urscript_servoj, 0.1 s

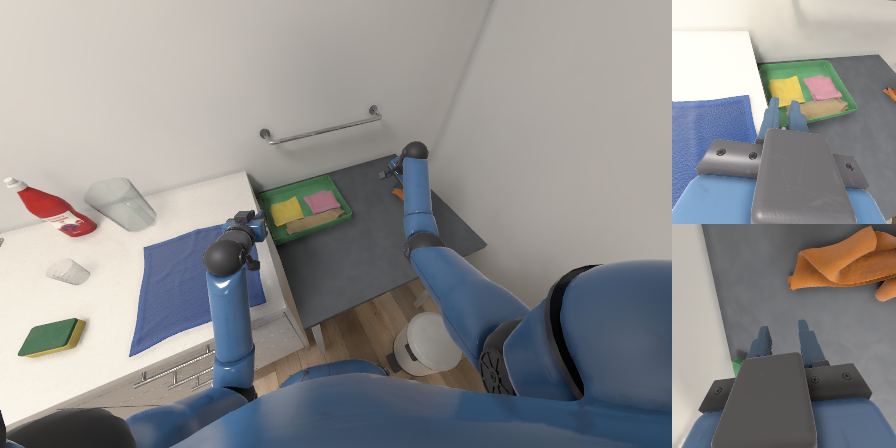R joints 14 45 64 5 -81 51, 760 -370 904, 46 -4 -88, -81 -43 -41, 40. L joints -9 3 137 -1 -77 1, 561 141 1017, 88 -12 -46, -14 -99 0, 16. Torso joints 601. Base. Head -10 52. Camera 104 -13 1520, 60 -11 -79, -17 -98 0
servoj([0.2490, 0.7819, 1.1188, 0.0793, -1.4220, 0.8958]) # right
rq_move(146) # right
servoj([-0.1652, 0.0444, 2.3854, -0.0244, -1.3404, 0.0155]) # left
rq_move(212) # left
set_torso([0.601])
set_base([0.000, 0.000, 0.0000])
set_head([-0.1758, 0.9092])

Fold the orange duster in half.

servoj([0.2902, 0.8285, 1.0186, 0.0624, -1.3774, 0.8209]) # right
